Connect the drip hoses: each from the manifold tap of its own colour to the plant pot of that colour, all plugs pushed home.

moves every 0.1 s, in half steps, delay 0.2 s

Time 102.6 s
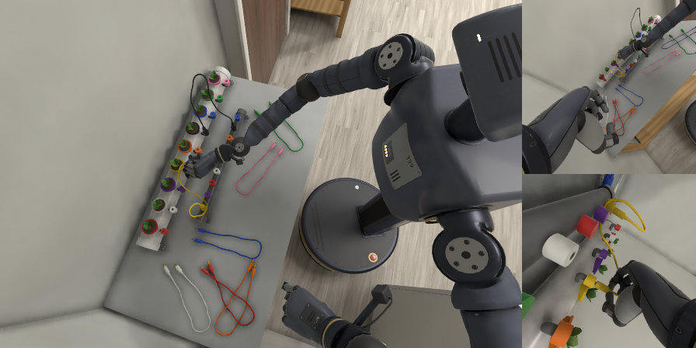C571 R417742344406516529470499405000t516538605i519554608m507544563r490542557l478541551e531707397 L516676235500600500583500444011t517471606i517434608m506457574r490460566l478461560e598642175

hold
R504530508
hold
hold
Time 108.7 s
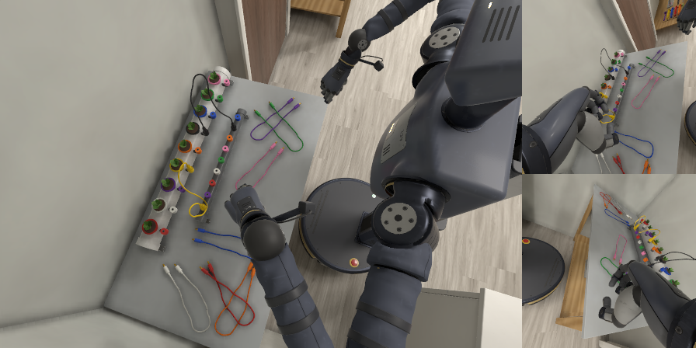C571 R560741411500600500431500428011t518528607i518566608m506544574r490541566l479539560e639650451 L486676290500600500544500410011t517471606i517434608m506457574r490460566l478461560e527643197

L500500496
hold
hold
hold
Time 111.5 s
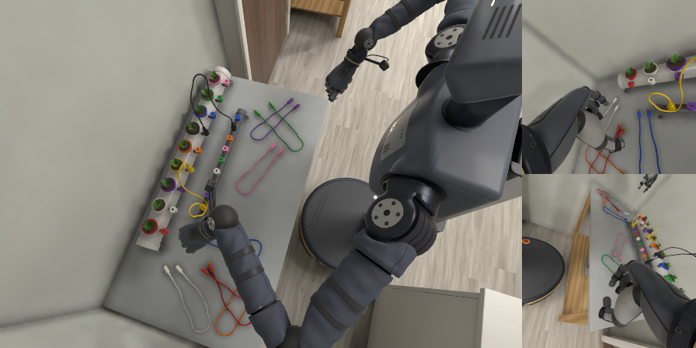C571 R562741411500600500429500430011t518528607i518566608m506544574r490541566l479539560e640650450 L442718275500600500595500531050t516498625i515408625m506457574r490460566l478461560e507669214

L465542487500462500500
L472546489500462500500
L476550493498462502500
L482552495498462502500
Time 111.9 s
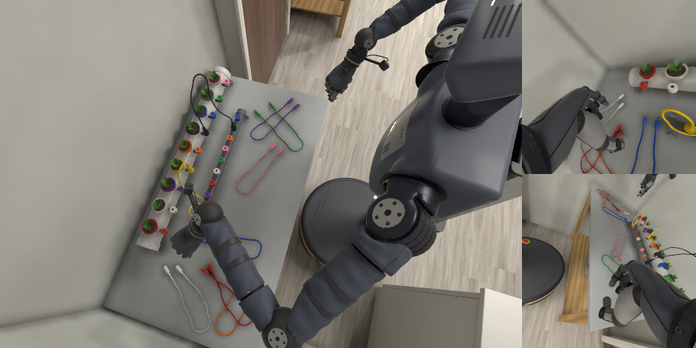C571 R562741411500600500429500429011t518528607i518566608m506544574r490541566l479539560e640650450 L434727272501600501583499556051t515498625i515408625m506457574r490460566l478461560e503675223

L486554497500462500500
L488556496500462500500
L490558496500462500500
L494556498500462500500
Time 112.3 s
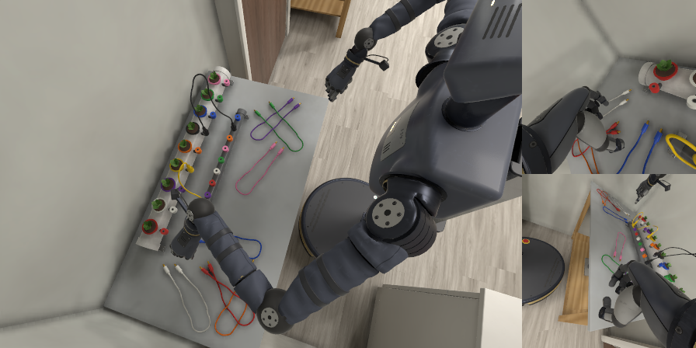C571 R562741411500600500429500430011t518528607i518566608m506544574r490541566l479539560e640650450 L430738271500600500564499577051t515498625i515408625m506457574r490460566l478461560e500683232

L496556500500462500500
L496556500498462500500
L498556498498468500500e492518548
L498552500500476502500
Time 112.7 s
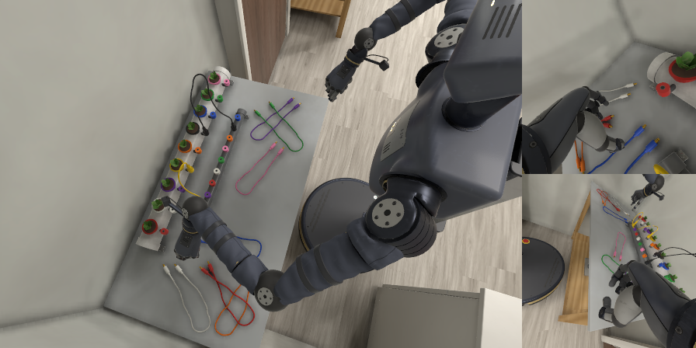C571 R562741411500600500429500430011t518528607i518566608m506544574r490541566l479539560e640650450 L428751271501600500539499592051t515498625i515408625m506457574r490460566l478461560e498690244

L498540500500488502500
L500528500500496500500
L500516498500498500500
L500508500
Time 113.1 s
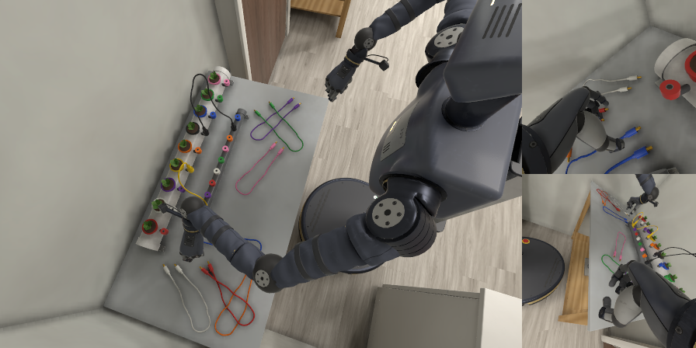C571 R562741411500600500429500430011t518528607i518566608m506544574r490541566l479539560e640650450 L428761271500600500525500597051t515498625i515408625m506457574r490460566l478461560e498692250

hold
hold
hold
L500502502502500500500t500496498i500507493
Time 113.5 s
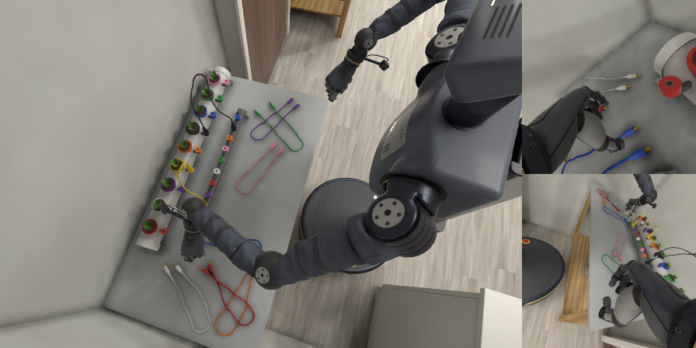C571 R562741411500600500429500430011t518528607i518566608m506544574r490541566l479539560e640650450 L428762271500600500525500597051t515498625i515408625m506457574r490460566l478461560e498693251

L502504504506500498500t500491491i500511485
L502506506508500498500t500487483i501512483
L502506506508500498500i501509489
L502506506508500498500t501490490i502510496
L500506506508500498500t501490496i501510499
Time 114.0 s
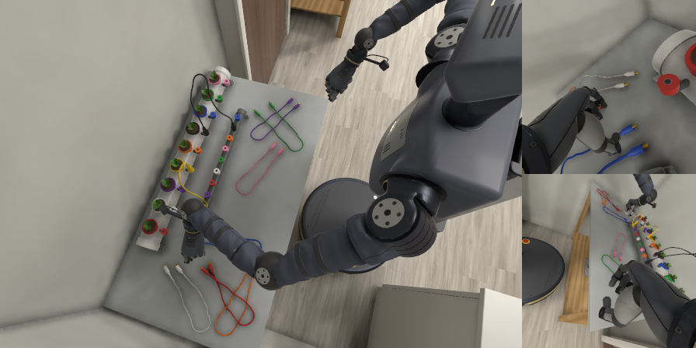C571 R562741411500600500429500429011t518528607i518566608m506544574r490541566l479539560e640650450 L428764272501600505525495597030t516485610i516423608m506457574r490460566l478461560e498693250

L500506506508498500500t502490499i501505500
L502506508508498500500t501492500i501505500
L502506506506500498500t500500499i501504498m500500499l501500499
L500506506506500498500t499504500i500503500m500500501l501500500
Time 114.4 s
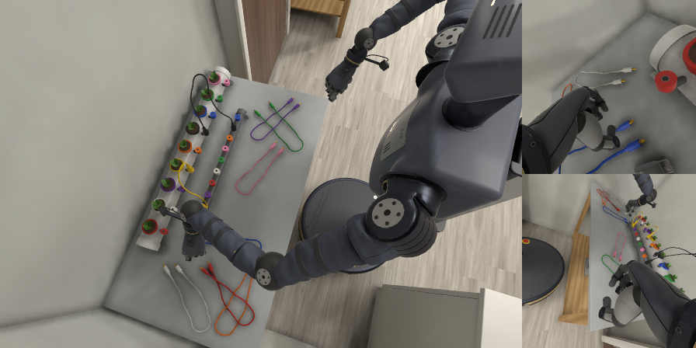C571 R562741411500600500429500429011t518528607i518566608m506544574r490541566l479539560e640650450 L429765274502599511524489597015t517474607i517432608m506457574r490460566l478461560e499694250

L500506506508500498500t499500500m500500501
L502508506508500498500t500497500
L502506506508500498500
L502506508508500498500t501494498i501507497m500500498r500500499l500500499
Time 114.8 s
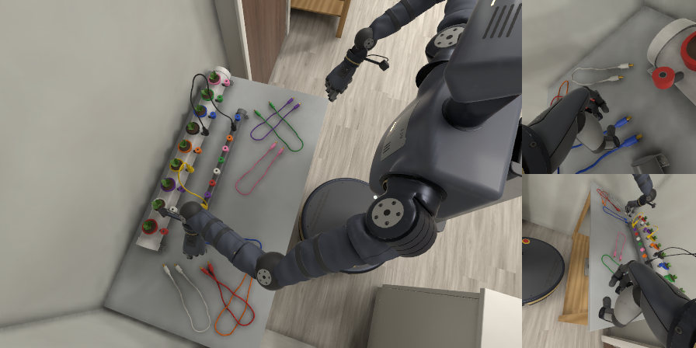C571 R562741411500600500429500429011t518528607i518566608m506544574r490541566l479539560e640650450 L429766275504599516523484596013t517474607i517434608m506457575r490460566l479461560e499694250

L502506506508500500500t501499500i500500499m500500499r500500501l499500500
L502510506506500500500i500499500l500500501
L500524504504500498500t500502501m500500501r500500501l500500501
L500536502l501500500
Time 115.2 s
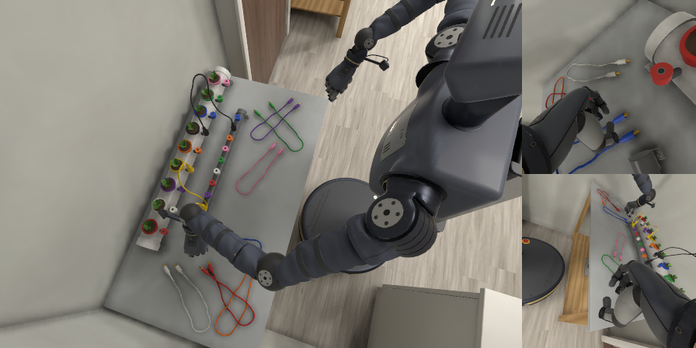C571 R562741411500600500429500429011t518528607i518566608m506544574r490541566l479539560e640650450 L429768277505598521523478595009t518471606i518436607m506457574r490460566l478461560e500695250

L500536500
L500530500
L500520500
L500512500
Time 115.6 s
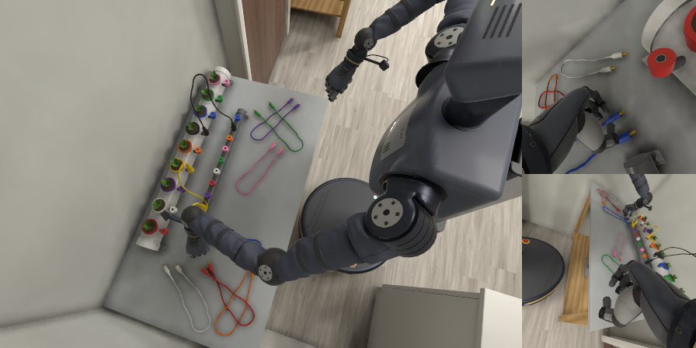C571 R562741411500600500429500429011t518528607i518566608m506544574r490541566l479539560e640650450 L429775277506597522523477595011t517472606i518435607m506457574r490460566l479461560e500697254

L500506498
Li500499501
hold
Lt500496500i500502501
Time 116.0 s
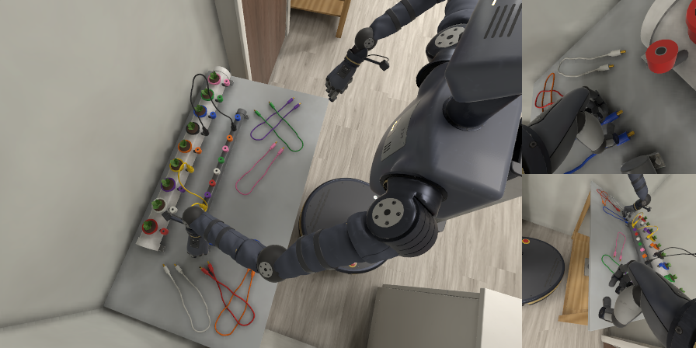C571 R562741411500600500429500430011t518528607i518566608m506544574r490541566l479539560e640650450 L429776277505598521523478595010t517472606i518436607m506457574r490460566l479461560e500697255

Lt500495500i500504501
hold
Lt500497500i500504501
Lt500503500i501505500
hold
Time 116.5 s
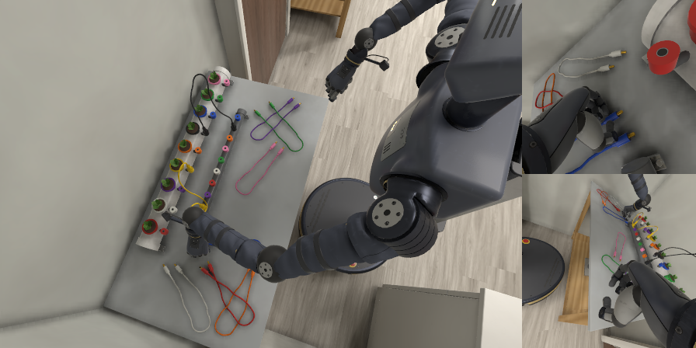C571 R562741411500600500429500429011t518528607i518566608m506544574r490541566l479539560e640650450 L429776277505598521523478595004t517467606i518439608m506457574r490460566l479461560e500697255

Li501505500
Li500505500
hold
hold
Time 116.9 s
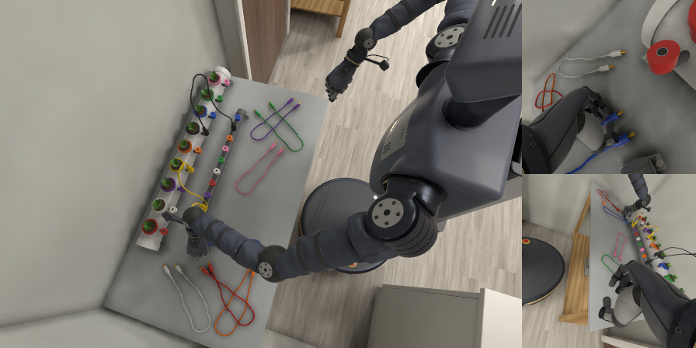C571 R562741411500600500429500429011t518528607i518566608m506544574r490541566l479539560e640650450 L429776277505598521523478595005t517471606i519445608m506457574r490460566l479461560e500697255

Lt501495498i501503498m500500499r500500499l500500499
Lm500500498r500499498l500500498
Lt500495498i501504498r500500497
Lt500496498m500500497l500499498
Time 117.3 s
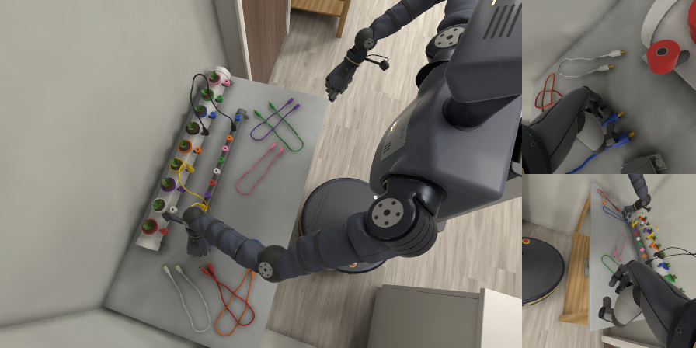C571 R562741411500600500429500429011t518528607i518566608m506544574r490541566l479539560e640650450 L429776277505597522523478595003t518469607i519445608m506457573r490460565l479461559e500697255

Lt500496498i501507497r500500498l500499498
Lt500496497i501507496m500500498r500499498
hold
Lt499494496i501509495m500500498l500500499
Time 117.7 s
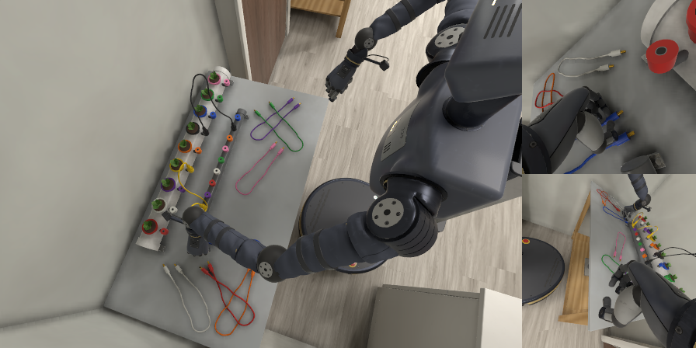C571 R562741411500600500429500430011t518528607i518566608m506544574r490541566l479539560e640650450 L429776277505597522523478595002t518468607i519444608m506457570r490460563l479460556e500697255

hold
Li502509495r500500499
Lt500497498i501504498
Lt501500500i500499500m500500501r500500501
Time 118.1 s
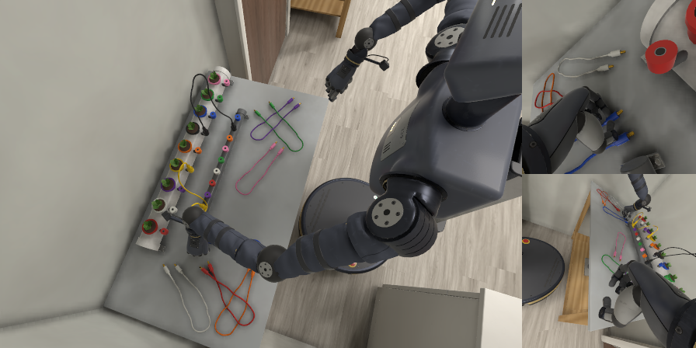C571 R562741411500600500429500430011t518528607i518566608m506544574r490541566l479539560e640650450 L429776277505597522523478595002t518468607i519445608m507457569r490459562l478460556e500697255

Lt500502500i499498500r500500501l500500501
Lt500504501i499497500
Lt500505500i499496500
Lt499507500i498489500m500500502r500500501
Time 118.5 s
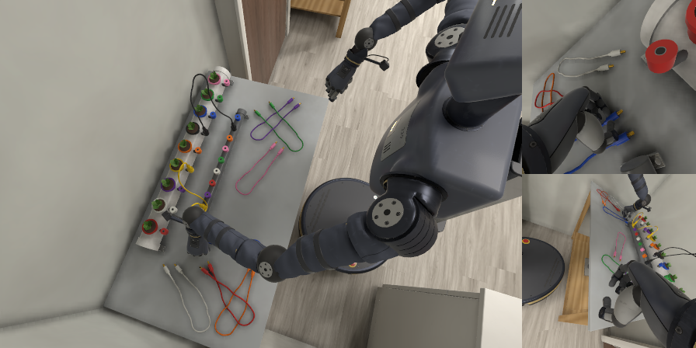C571 R562741411500600500429500430011t518528607i518566608m506544574r490541566l479539560e640650450 L429776277505597522523478595004t519469607i519444608m507457569r490459562l478460556e500697255

Lt499503499i498488501r500500502l500500501
Lt499499499i498488501m500500502l501501502
Li499492501m500500502r500500502l501501503
Li499494501m500500503r500500502l500500501
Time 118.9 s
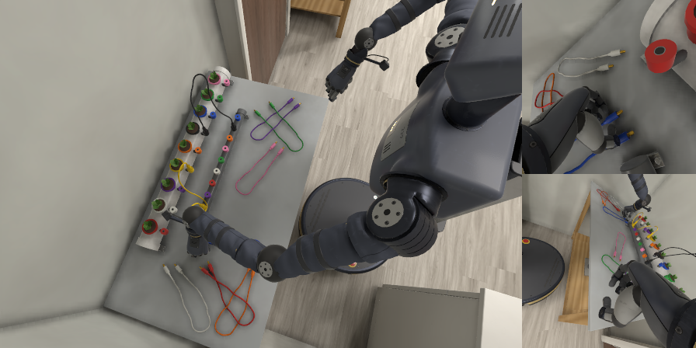C571 R562741411500600500429500430011t518528607i518566608m506544574r490541566l479539560e640650450 L429776277505597522523478595013t518474607i518435607m507457571r490459564l478460557e500697255

L502496498t500499500l500500501
L502482498i499496502
L500460498i500499502
L498440500i501504500e493480468
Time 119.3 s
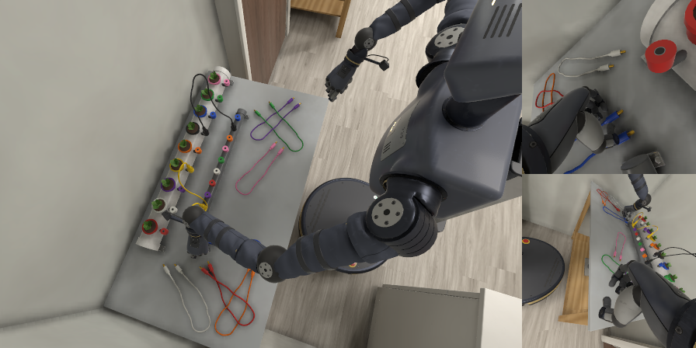C571 R562741411500600500429500429011t518528607i518566608m506544574r490541566l479539560e640650450 L429775277506597521523478595014t518472607i517429608m507457574r490459566l478461559e500697254

L500440502i501505500
L500454500
L500474500
L500488500
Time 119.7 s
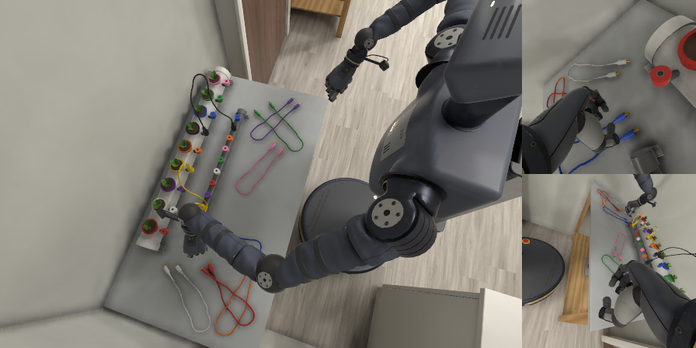C571 R562741411500600500429500429011t518528607i518566608m506544574r490541566l479539560e640650450 L429763277505597522523478595012t518472607i518434608m507457574r490459566l478461559e499693248

L500496500
hold
hold
L498500496494498502500t499506500i499494500
L496500492486500505500t498514502i498486501
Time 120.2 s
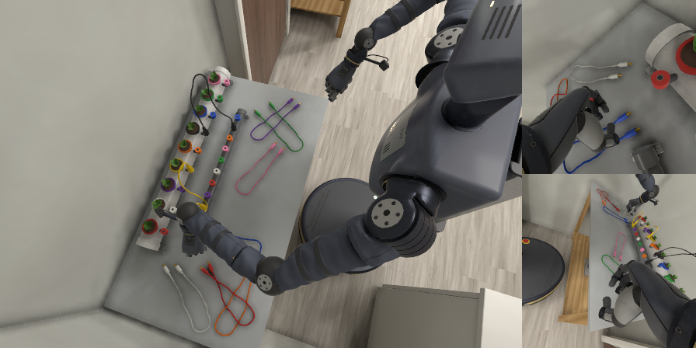C571 R562741411500600500429500430011t518528607i518566608m506544574r490541566l479539560e640650450 L429762277506597522523477595011t518472607i518434608m507457574r490459566l478461559e499693247

L496500488480500505500t497518510i498479513
L495502486476500505500t498518516i498483516
L496502488478500505500t501513514
L498502488482500505500t502507507i500496504
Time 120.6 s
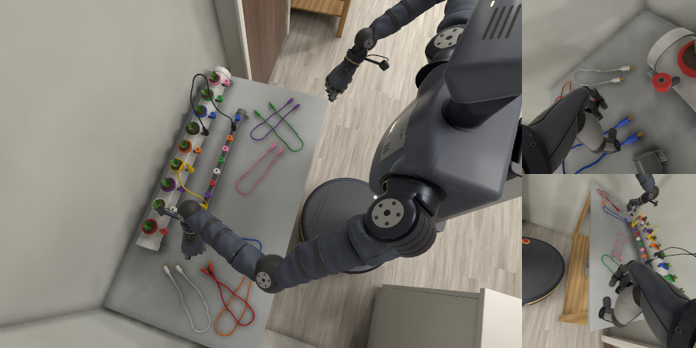C571 R562741411500600500429500430011t518528607i518566608m506544574r490541566l479539560e640650450 L428762275503599511523488597036t515487613i515416617m507457574r490459566l478461559e498693250

L495502486490500504500t500502502i500498502
L495502486496500502500t500502501i500498501
L498502490498500500500
L498502496t499501500
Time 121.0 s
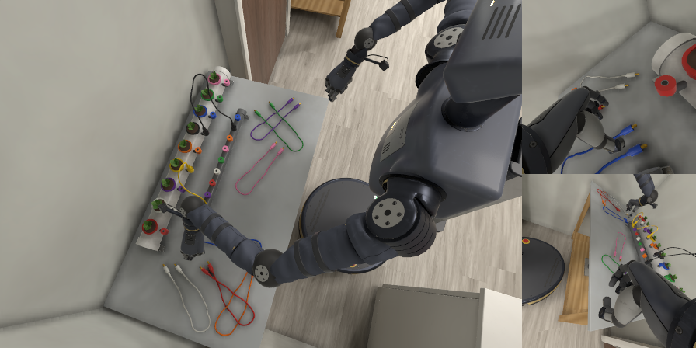C571 R562741411500600500429500430011t518528607i518566608m506544574r490541566l479539560e640650450 L427762272500600501523500597049t516497624i515408625m507457574r490459566l478461559e498693252

hold
hold
hold
L502502502504500500500t500498500i500503499
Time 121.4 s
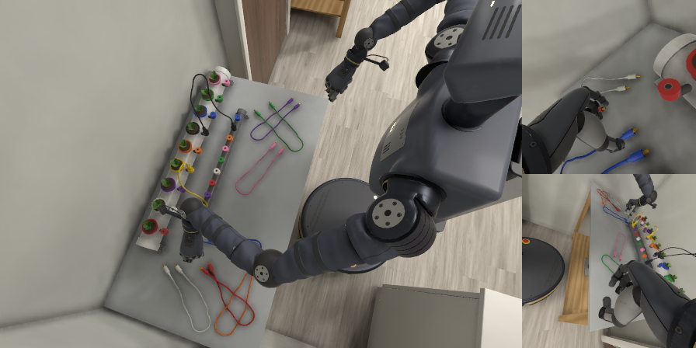C571 R562741411500600500429500429011t518528607i518566608m506544574r490541566l479539560e640650450 L427763271500600500523500597050t515498624i515408626m507457574r490459566l478461559e497693252

L502504506506498498500t501494495i501511487
L502506506508498498500t501489487i501512483
L502506508508500500500t500489483i501510485
L504508506508500498500t500491487i501509493
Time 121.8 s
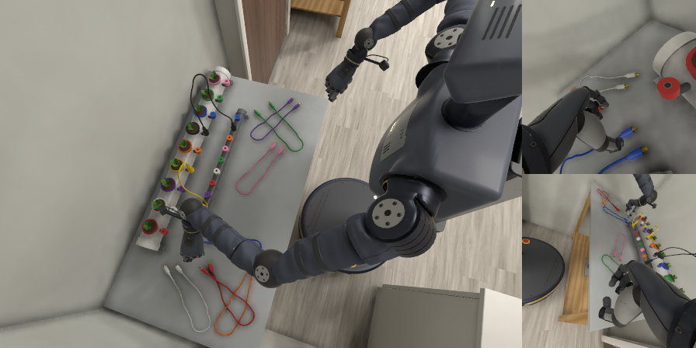C571 R562741411500600500429500430011t518528607i518566608m506544574r490541566l479539560e640650450 L427763272501600504523496597037t516491620i516420615m507457574r490459566l478461559e498693252

L502506506508500498500t501489493i501510498
L502506506506498498500t501490498i501506500
L502506506506498498500t501490499i501505500
L502508508508500498500t500499500i500502499
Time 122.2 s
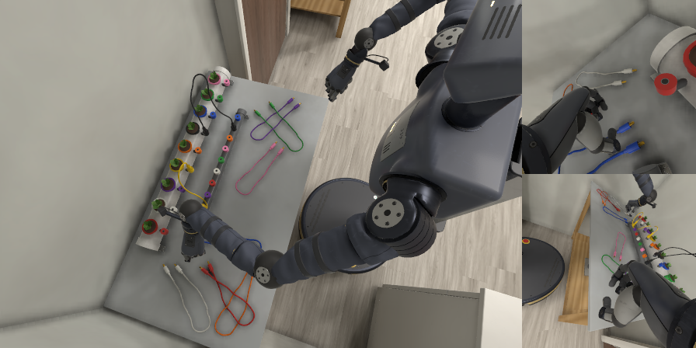C571 R562741411500600500429500429011t518528607i518566608m506544574r490541566l479539560e640650450 L428765273502600509522491597019t517478607i517430608m507457574r490459566l478461559e498694251

L502508508508500500500t500498498i501508497m500500498r500500498l500500499
L502506506508498500500t500501500i500502500m499500500r500501500l501500500
L502506506508498498500t501498500
L502506506508500498500t501495499i501504499m500499500r499500500
